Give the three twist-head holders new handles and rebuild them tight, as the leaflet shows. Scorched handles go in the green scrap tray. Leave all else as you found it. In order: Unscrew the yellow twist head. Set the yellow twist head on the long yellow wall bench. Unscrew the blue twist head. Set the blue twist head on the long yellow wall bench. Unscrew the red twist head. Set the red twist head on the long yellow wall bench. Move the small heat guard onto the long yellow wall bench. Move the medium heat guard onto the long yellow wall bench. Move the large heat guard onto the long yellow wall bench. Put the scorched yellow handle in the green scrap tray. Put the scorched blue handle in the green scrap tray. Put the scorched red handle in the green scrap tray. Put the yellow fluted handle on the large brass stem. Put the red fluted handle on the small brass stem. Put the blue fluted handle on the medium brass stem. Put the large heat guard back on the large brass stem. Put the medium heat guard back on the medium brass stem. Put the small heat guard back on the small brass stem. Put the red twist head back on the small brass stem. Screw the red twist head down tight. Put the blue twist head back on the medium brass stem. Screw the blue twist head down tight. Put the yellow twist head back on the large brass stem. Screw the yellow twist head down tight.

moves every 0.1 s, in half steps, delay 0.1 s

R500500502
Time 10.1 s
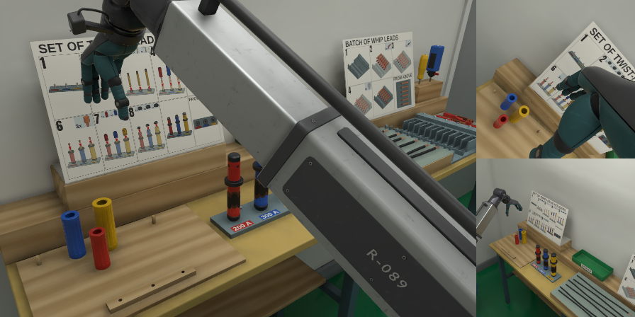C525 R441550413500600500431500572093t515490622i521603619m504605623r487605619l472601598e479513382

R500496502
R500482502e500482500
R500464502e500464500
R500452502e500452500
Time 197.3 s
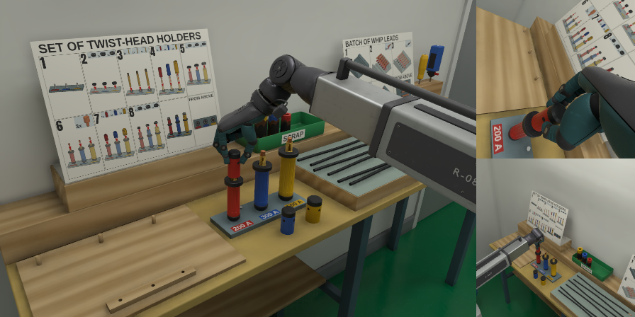C525 R497595454497600503401496515021t515526621i524561622m506564623r492528564l483531556e541550433

R500502502500582500500
R500502502500586500500
R500502502502582500500
R500500502502552500500
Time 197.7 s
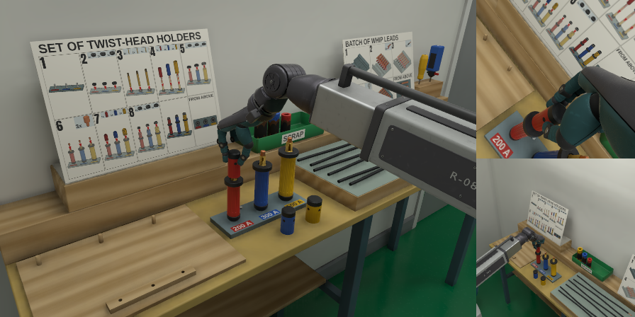C525 R496595455498600503430497571021t514527621i524561623m506564623r492528564l483531556e535550417

R500500500502520500500
hold
Rt504513497i499492498m500492497
Rt503511498i499494499m500494498
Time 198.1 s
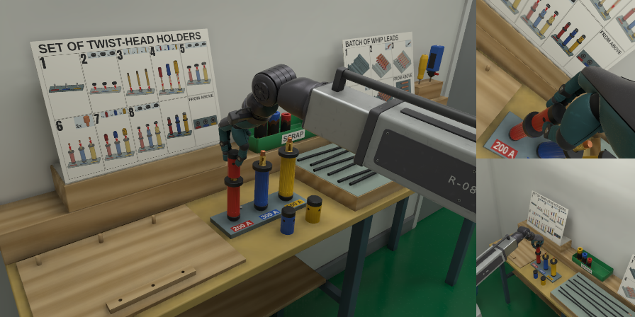C525 R496595455499600505441496581021t514526621i524561623m506564623r492528564l483531556e534550415

R499502504496500499500t501504499i499498499m500498499
R497502510492500499500t499500500i499500500m499500500r500499500
R494500515t500500499i500501500m500501500r500500501
R490500515t500501499r500501500
R481500508t500502499i500502500m500502500r500500499
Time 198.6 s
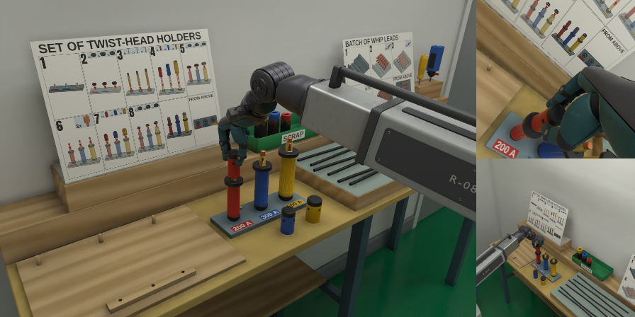C525 R496595456500600501441499581026t514522622i523561623m506565623r492528565l483531556e532549418

R475500497t501503499i500504500m500504500r500500499
R483500476t502503499i500509500m500508500r500500503l500499504
R499500458498500500500t503503500i500510500r499501506l499500505
R518500464l499501509
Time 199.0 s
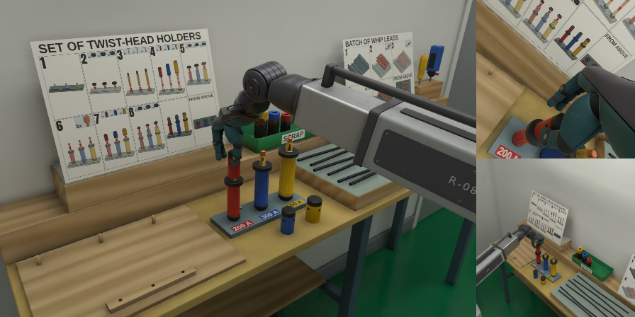C525 R492594454500600501441499581034t514519621i524566623m506570623r492528565l483531557e529549417

R528500484r499503506l500500506
R531500506t500501500r500502505l500500506
R533500520r500502504l500500505
R535500526m498494499r500501503
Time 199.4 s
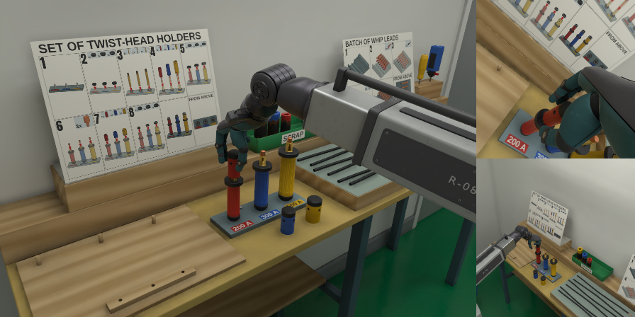C525 R497594450499600500441499581042t515520622i524574623m508581624r492531574l482531566e535549413

R535500526t500501500m498490498r500500502
R528500529m499490498l500501502
R512500531i498491499m500496499r500500501
R484502532i498491499m500501500l500501502
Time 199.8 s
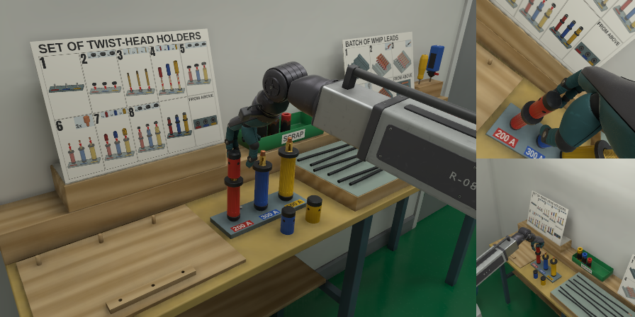C525 R502594455499600500441500581040t515521622i525580623m506572622r492531577l482531569e539549417

R461502527i500497500
R459500509i500501500
R469500492m500501500
R472500483i500502500
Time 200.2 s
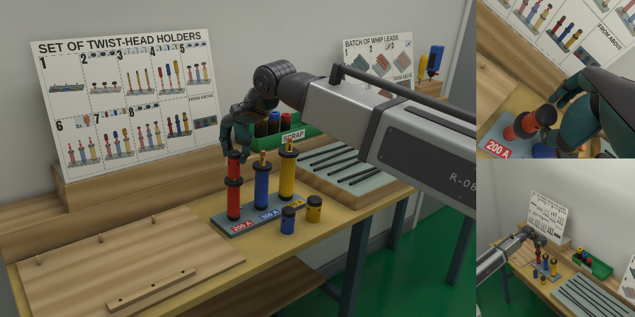C525 R496594459500600500441500581041t511517622i523573623m506573622r492532578l482532570e532549421

R469500480t506506500
R482502466t508510500
R501502456t506511499
R518500466t501503499
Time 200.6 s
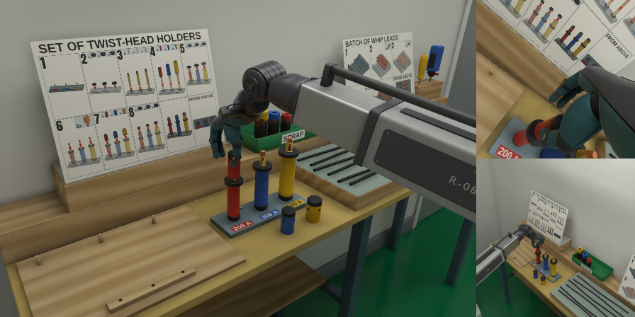C525 R492595454500600500441500581039t515520622i523574623m506574622r492532578l482532570e529549417

R528500484t499499500
R531500506t498497500
R533500520
R535502526500502498500
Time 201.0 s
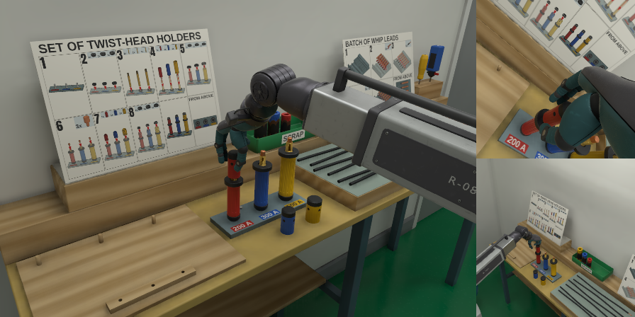C525 R496595450499600501441499581040t516522622i523574623m507580623r491532578l482532570e534549412

R535502524m499491499
R526500527i499495500m500491499
R512500531i498491500m500496500
R484500532i499491500m500501500
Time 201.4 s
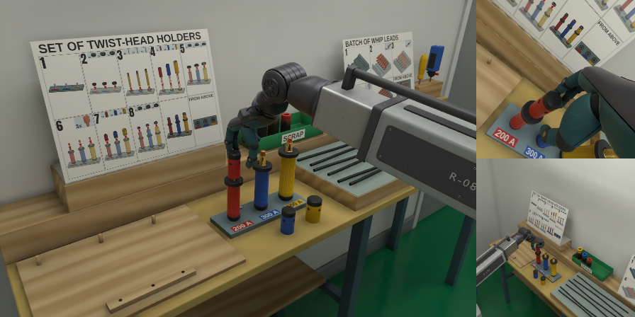C525 R502595455500600501442500581040t515521622i524580623m506573623r491532578l482532570e538549417

R463502529i500498500
R459502511i500501500
R469500492
R469500482t503504500
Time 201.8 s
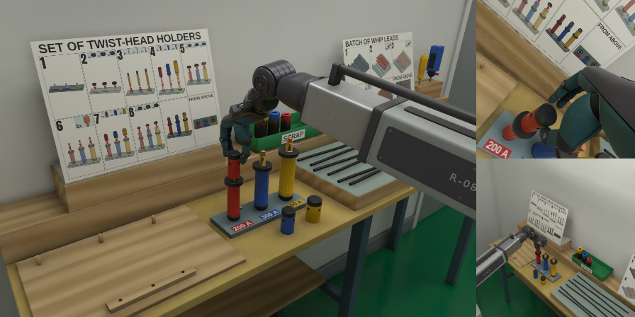C525 R497595460501600500442500581041t512517622i523573623m506574623r491532578l482532570e533549421

R469500478t507507500
R482502466t508510499
R501502456t506511499
R518500466t501503500
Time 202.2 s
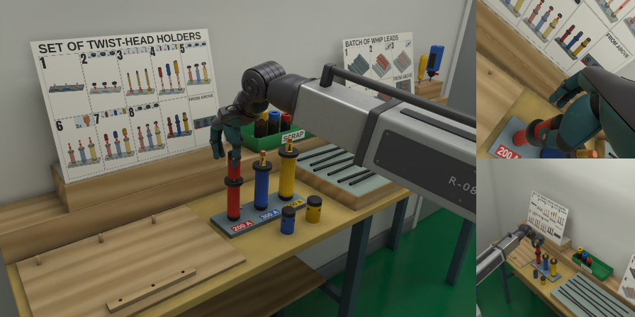C525 R492595453500600501442500581037t516521622i523574623m506574623r491532578l482532570e530549414

R528500484t499499500
R531500506
R533500520t498498500
R535500526
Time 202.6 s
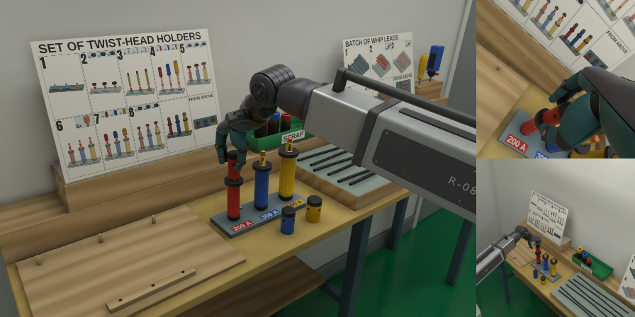C525 R496595450500600501441499581039t516522622i523573623m508580623r491532578l482532570e533549412

R535500524m498491499
R528500529m499491499
R514500529i499492499m500497499
R505500522i499492500m500501500
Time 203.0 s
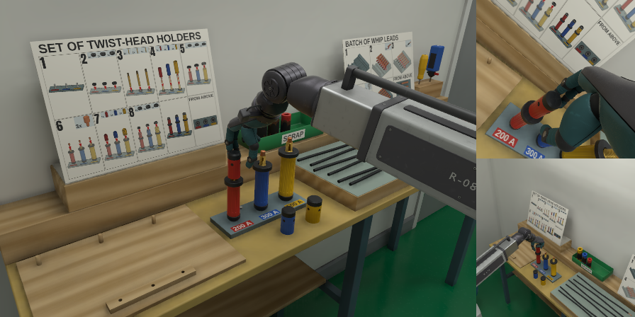C525 R502595456500600500442500581038t515521622i524577623m506572623r491532578l482532570e538549418

Ri500498500
Ri500501500
hold
R496502502
R479502513
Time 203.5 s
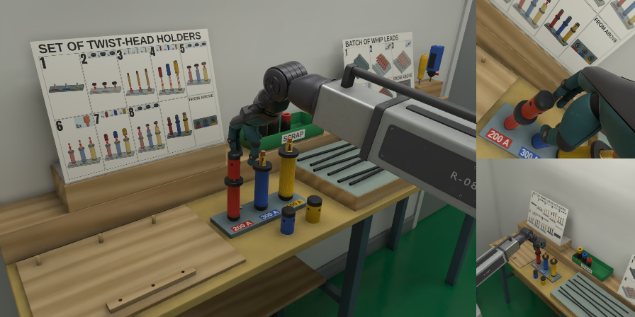C525 R503595458500600500442500581037t515521622i524573623m506574623r491532578l482532570e538549419

R462502519
R459502509
R467500492
R469500482t504504500
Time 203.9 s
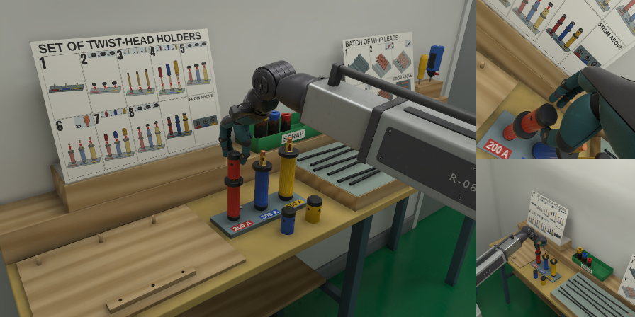C525 R497595460501600500442500581041t511518622i524574623m506574623r491532578l482532570e533549421

R471502477t508507500
R484502468500500502500t509510499
R501500458t506510499
R518500466t501503500
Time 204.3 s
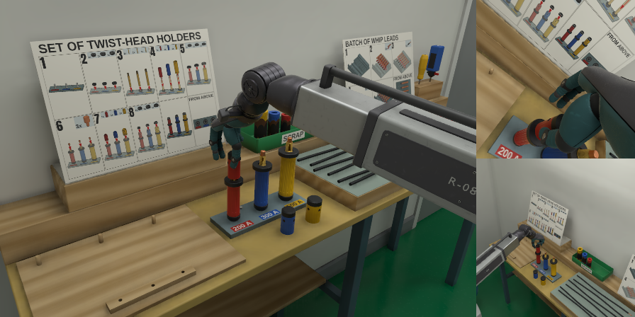C525 R492595453500600501441499581037t516521622i524574623m506574623r491532578l482532570e530550414

R528500484t498499500
R531500504
R532500518
R535502526t499499500m499493499
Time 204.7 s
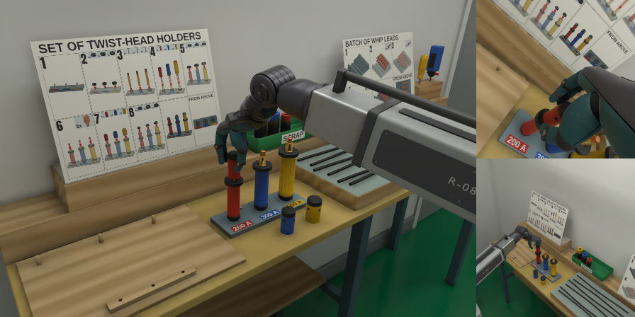C525 R496595450499600501441499581040t516522622i524574623m507580624r491532578l482532570e534550412

R535502526m499491498
R528500529m500491498
R510500531i498492500m500497499
R484502532i498492500m500501500
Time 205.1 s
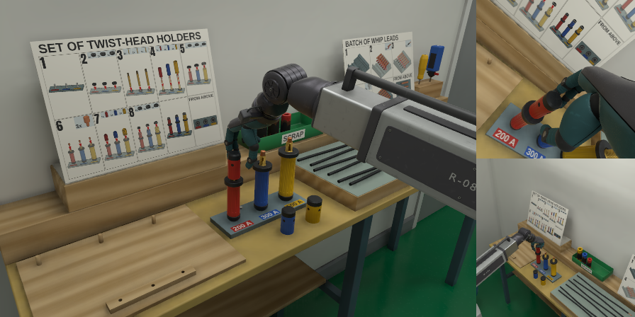C525 R502595455499600501441499581040t515521622i525579623m506573622r492532578l482532570e539550417

R463502527i500497500m500502501
R459500509i500501500m500502501
R467500492500500500500
R470500484t504504500
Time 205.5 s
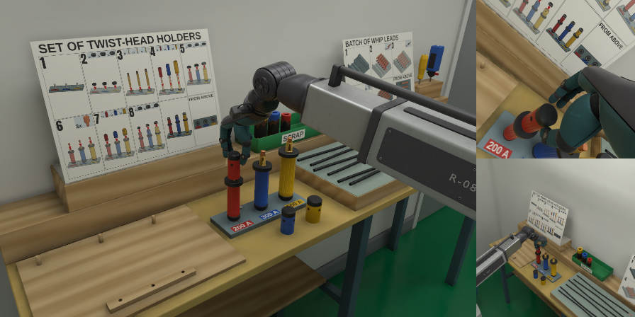C525 R496595459500600500441500581042t510517622i523573623m506574623r491532578l482532570e532550421

R471500479t508507500
R482500466t509510500
R499500456t506511499
R518500464t501504499
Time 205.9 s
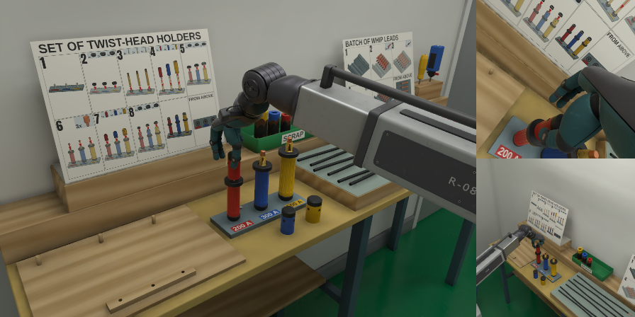C525 R492595453500600501441499581038t516521622i523574623m506574623r491532578l482532570e530550414

R530500484t498499500
R533502506
R533502520
R533502526m499493499
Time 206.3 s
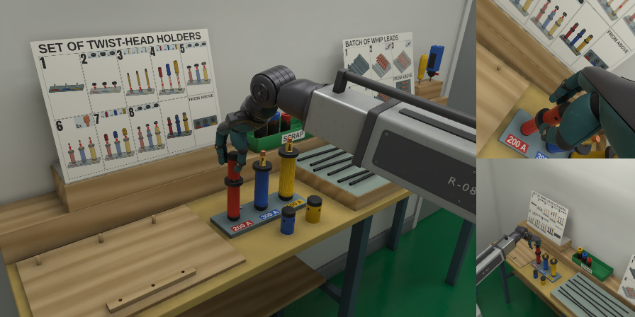C525 R497595450499600501441499581040t515522622i523574623m508581624r491532578l482532570e535550413

R533500524m499491498
R526500529i499495500m499491498
R512502531i499492500m499496499
R486502532i499492500m500501501
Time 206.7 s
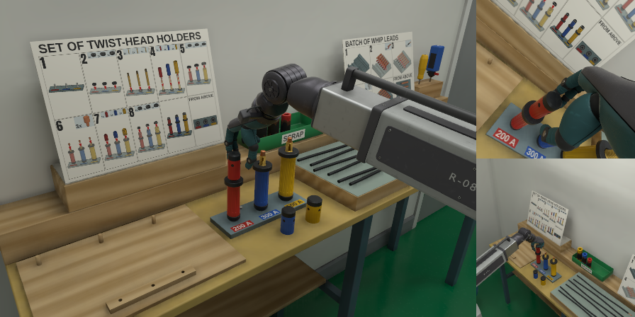C525 R502595455499600500441499581039t515521622i524579623m506573622r491532578l482532570e538550417

R463500527i500498500
R459500509i500501500
R467500492m500501500
R470500484
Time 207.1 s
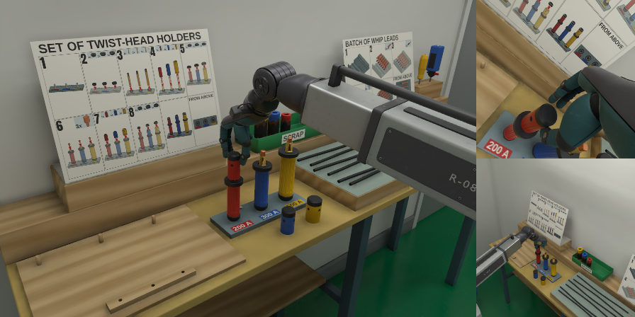C525 R497596460500600500441500581040t512518622i524573623m506573623r492532578l482532570e533550421

R469500480t507507500
R482502466t509511499
R499502456t507511498
R518500464t502504499
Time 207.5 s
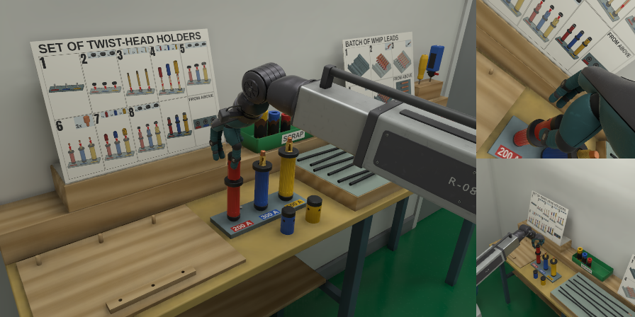C525 R492596454500600500441500581039t515520622i524574623m506574623r491532578l482532570e529550417

R530500484t498499500
R533500506t497497501
R533500520
R535502526m499493499
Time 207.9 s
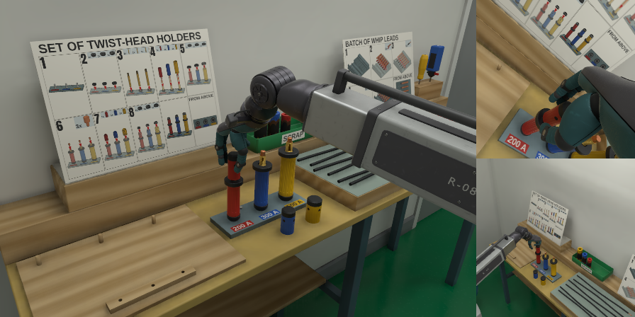C525 R496596450499600501441499581039t516522622i524574623m508580624r491532578l482532570e534550412

R533502526m499491498
R526500529m499491498
R514500529i498492500m499497499
R506502519i499492500m500501501
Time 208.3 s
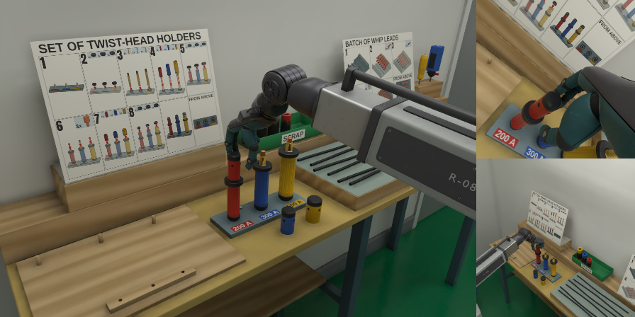C525 R502596455499600500441499581040t515521622i525579623m506573622r491532578l482532570e538550417

R501502510i500498500m500502501
Ri500501500
Rm500501500
R496500502
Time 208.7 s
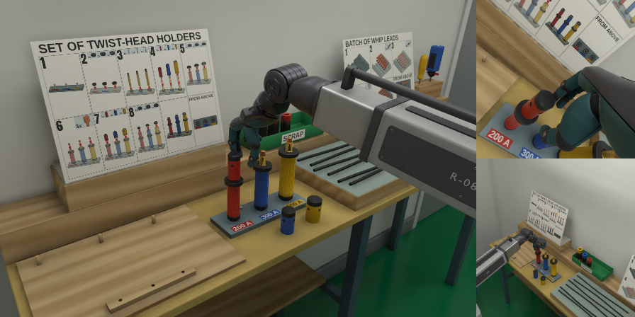C525 R503596458500600500441500581037t515521622i524573623m506573623r491532578l482532570e539550419

R477500511
R460500519
R461500509
R469500492
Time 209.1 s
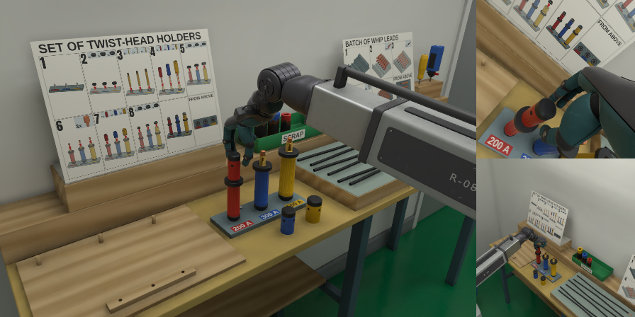C525 R498596459500600500441500581038t515521622i524574623m506574623r491532578l482532570e534550421

R469500482
R469500480t507508499
R484500468t509511499
R501500458t506511499
